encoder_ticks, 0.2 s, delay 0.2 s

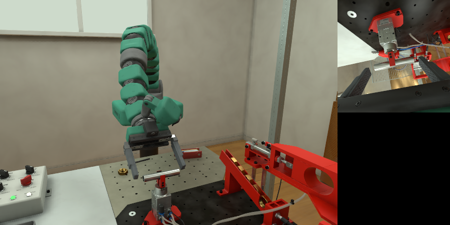R joints 16 19 8 19 -79 -6 54, 821 -246 130, 83 -1 -56, 1 100 -1, 110. Torso joints 404. Camera 1296 -428 399, -89 39 -25, 40 92 0
2227,2259,2135,2266,1154,1981,2664,110,404

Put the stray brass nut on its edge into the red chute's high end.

2136,2213,2317,2307,1120,2003,2371,110,404
